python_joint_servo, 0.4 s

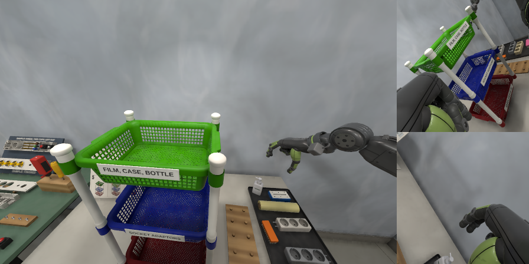R joints 107 82 -94 105 93 -55 3, 495 -376 387, 16 6 -98, 92 34 18, 75, tips 15 2 124, 24 92 125, 6 92 125, -10 41 66, -21 39 60. L joints 112 114 -66 106 145 -102 -42, 196 421 501, 15 -27 -95, -48 82 -30, 0, tips 21 -44 80, 17 -48 124, 6 -44 74, -10 -40 66, -22 -39 59. Torso joints 464. Base. Head -6 26. Camera 110 -12 724, 89 -9 -44, -10 -99 0
right.servo_j([1.862, 1.430, -1.635, 1.824, 1.628, -0.956, 0.056])
right.gripper.move(0.075)
right.move_thumb(0.015, 0.002, 0.124)
right.move_index(0.024, 0.092, 0.125)
right.move_middle(0.006, 0.092, 0.125)
right.move_ring(-0.010, 0.041, 0.066)
right.move_little(-0.021, 0.039, 0.060)
left.servo_j([1.947, 1.998, -1.145, 1.849, 2.527, -1.775, -0.737])
left.gripper.move(0.000)
left.move_thumb(0.021, -0.044, 0.080)
left.move_index(0.017, -0.048, 0.124)
left.move_middle(0.006, -0.044, 0.074)
left.move_ring(-0.010, -0.040, 0.066)
left.move_little(-0.022, -0.039, 0.059)
torso.move(0.464)
base.move(0.000, 0.000, 0.000)
head.move(-0.105, 0.455)

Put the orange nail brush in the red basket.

right.servo_j([1.864, 1.426, -1.635, 1.829, 1.620, -0.959, 0.068])
left.servo_j([1.947, 1.998, -1.150, 1.839, 2.525, -1.780, -0.747])
left.move_thumb(0.022, -0.045, 0.081)
left.move_index(0.017, -0.048, 0.125)
left.move_little(-0.022, -0.038, 0.060)
base.move(-0.009, -0.069, 0.088)
